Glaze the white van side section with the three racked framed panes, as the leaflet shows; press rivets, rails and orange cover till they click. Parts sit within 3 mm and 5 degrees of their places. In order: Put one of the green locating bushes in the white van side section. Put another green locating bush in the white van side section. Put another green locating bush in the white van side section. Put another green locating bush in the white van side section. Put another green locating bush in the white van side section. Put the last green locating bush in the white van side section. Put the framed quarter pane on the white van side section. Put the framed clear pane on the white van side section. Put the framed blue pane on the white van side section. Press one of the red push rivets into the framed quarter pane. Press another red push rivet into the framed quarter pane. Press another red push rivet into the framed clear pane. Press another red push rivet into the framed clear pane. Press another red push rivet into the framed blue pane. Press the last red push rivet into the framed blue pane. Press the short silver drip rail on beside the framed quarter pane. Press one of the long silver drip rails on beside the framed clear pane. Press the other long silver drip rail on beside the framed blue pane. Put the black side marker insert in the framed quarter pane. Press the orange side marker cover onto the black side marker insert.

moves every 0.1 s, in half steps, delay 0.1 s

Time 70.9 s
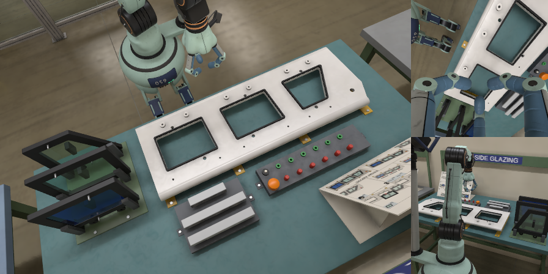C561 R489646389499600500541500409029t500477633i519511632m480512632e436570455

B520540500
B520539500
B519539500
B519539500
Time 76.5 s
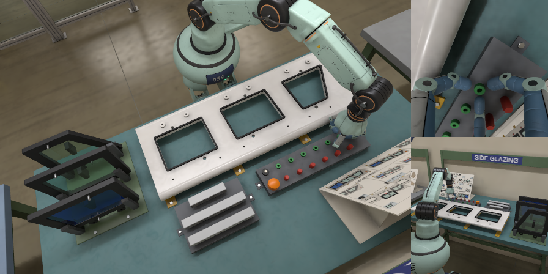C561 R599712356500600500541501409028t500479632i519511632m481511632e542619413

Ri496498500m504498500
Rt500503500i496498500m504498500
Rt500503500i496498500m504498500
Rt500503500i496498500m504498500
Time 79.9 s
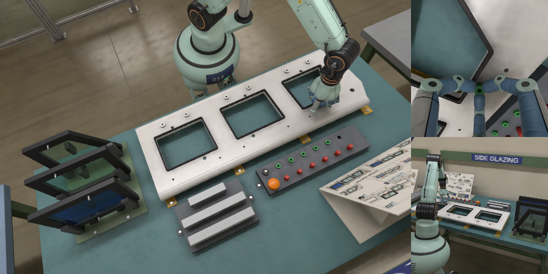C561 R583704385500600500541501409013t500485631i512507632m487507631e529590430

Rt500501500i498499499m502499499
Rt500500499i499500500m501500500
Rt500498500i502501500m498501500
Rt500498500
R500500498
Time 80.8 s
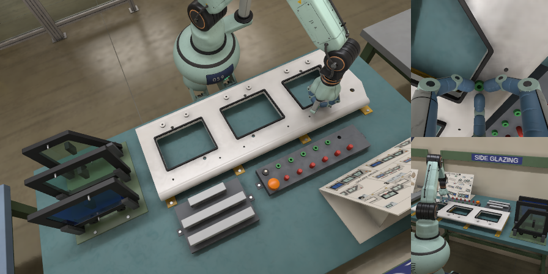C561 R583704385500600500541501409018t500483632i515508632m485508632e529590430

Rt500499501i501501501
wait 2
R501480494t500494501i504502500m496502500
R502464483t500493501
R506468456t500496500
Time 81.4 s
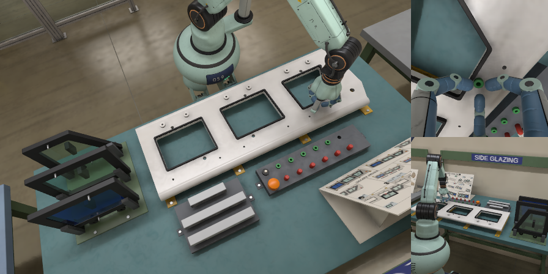C561 R583700383500600500541500409026t500478633i518510632m482510632e528590431

R508482426
R512494409t500501500
R513500405t500501500
R512504407
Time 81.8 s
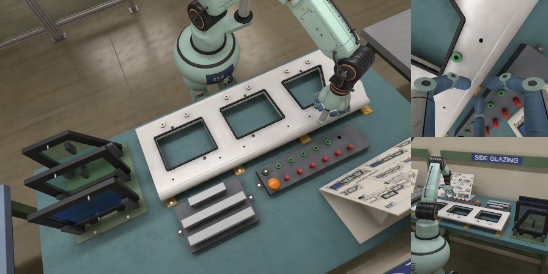C561 R586697365500600501541501409029t500477633i519511633m481511633e531598422

R509510414
R508526435
R506542462
R502548483
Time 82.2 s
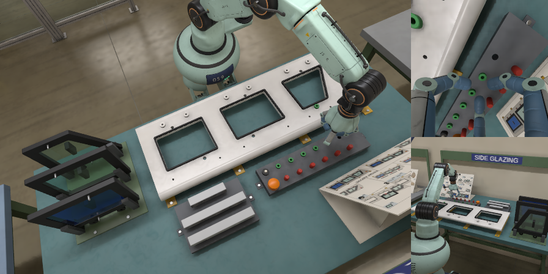C561 R587703351499600501541501409029t500477633i519511633m481511633e535611413

R501546496
R500542500
R500536502
R500520500
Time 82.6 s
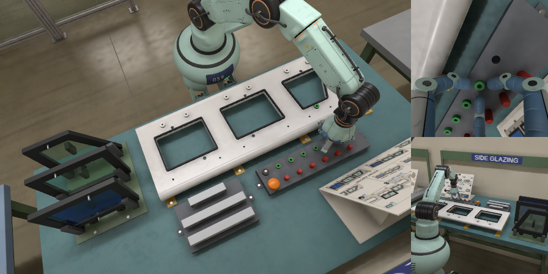C561 R587712351500600501541501409029t500477633i519511633m481511633e536615411

hold
R500502500
hold
Rt500505500i496498500m504498500
hold
Rm504498500
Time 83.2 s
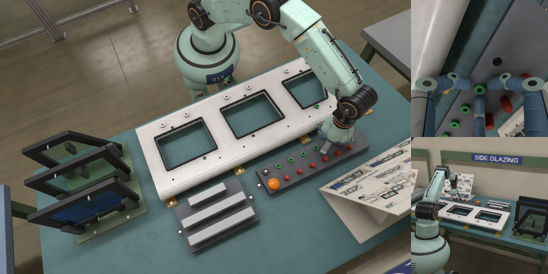C561 R587712351500600500541501409024t500480632i517510632m483510632e536615411

Rt500503500i496498500m504498500
Rt500503500i496498500m504498500
Rt500503500m504498500
Rt500501500i500500501m501499500
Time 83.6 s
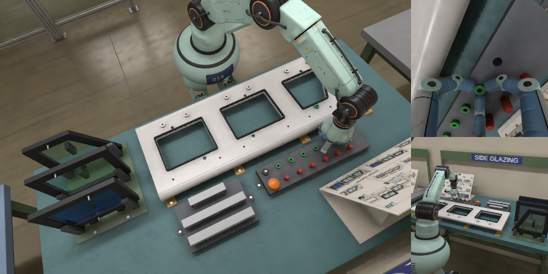C561 R587712351500600500541501409015t500484632i513508632m487508632e536615411

Rt500500499i498499498m502499498
Rt500502498i495497497m504497497
Rt500503497i494497496m505497496
R500498500t500504498i494497497m506497497
R500486500
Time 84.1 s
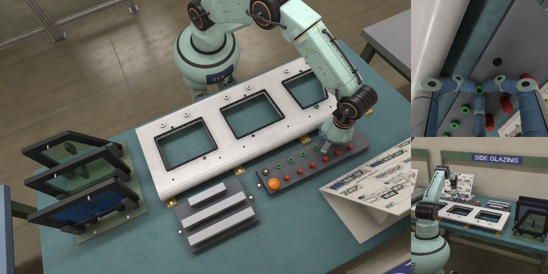C561 R587712351500600501541501409013t500485631i512507631m488507631e536615411

R500470500
R500454500
R499444506
R495446534
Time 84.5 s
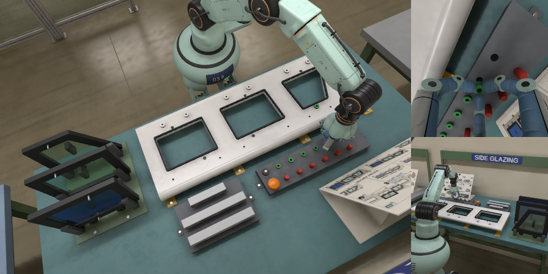C561 R587704351500600500541500409013t500485631i512507632m488507632e535611413

R492456563
R489472587
R485488600
R487496605
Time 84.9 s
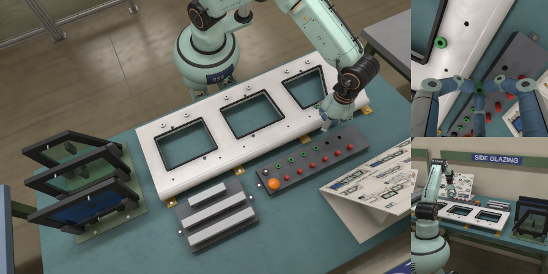C561 R585697368500600500541500409013t500485631i512507632m488507632e530596424

R486498604
R486498604
R484498604
R484498602
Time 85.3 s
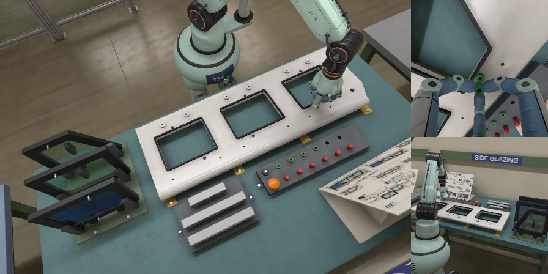C561 R582697391500600500541500409013t500485631i512507632m488507632e525585436

R486498602
R486498604
R486498604
R486498602
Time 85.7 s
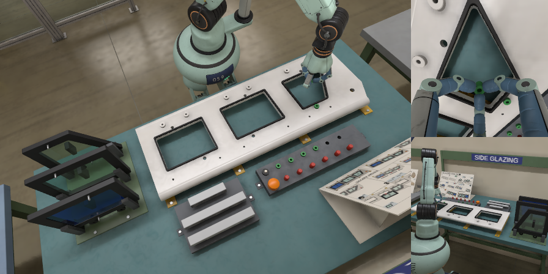C561 R579696413500600499541500409013t500485631i512507632m488507632e520578446

R487500595
R491506572
R496512544
R499510521
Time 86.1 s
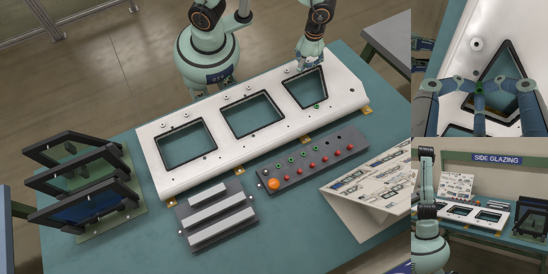C561 R577697429500600500541500409013t500485631i512507632m488507632e517575451

hold
hold
hold
R500512498
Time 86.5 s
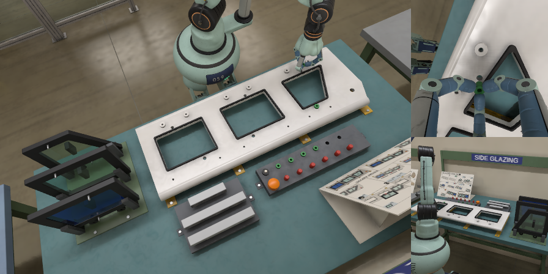C561 R577698430500600500541500409013t500485631i512507632m488507632e517575451

R500522498
R502522500
R502518500
R500512500
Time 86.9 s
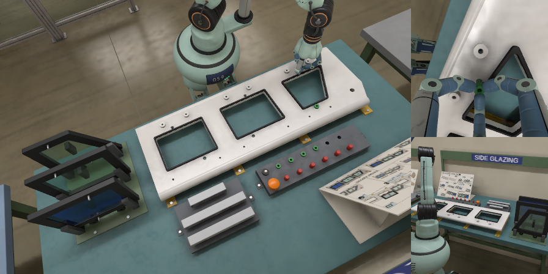C561 R577702430500600500541501409013t500485631i512507632m488507632e520577450

R498510500
hold
hold
hold
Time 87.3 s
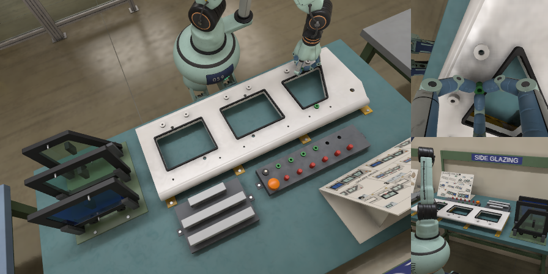C561 R577704430500600500541501409013t500485631i512507632m488507632e521577449

Rt500501499i497498498m503498498
Rt500500501i499500500m501500500
Rt500498500i502501500m498501500
Rt500498500
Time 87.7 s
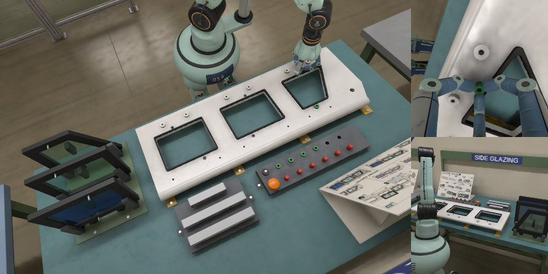C561 R577703430500600500541500409015t500484632i513507632m487507632e521577449

hold
hold
Ri501501500m498501500
Ri502501500
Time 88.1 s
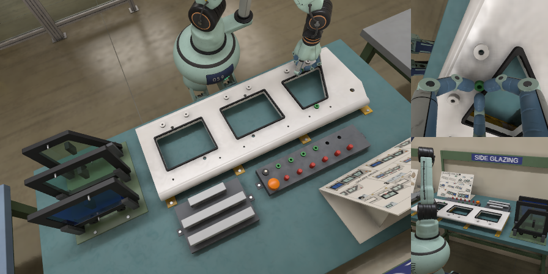C561 R577703430500600500541500409018t500482632i515508632m485508632e521577449

hold
Rt500499501i501501501m499501501
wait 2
R500480492t500496500i504502500m496502500
R500462480i505503500
R499468449i503502500
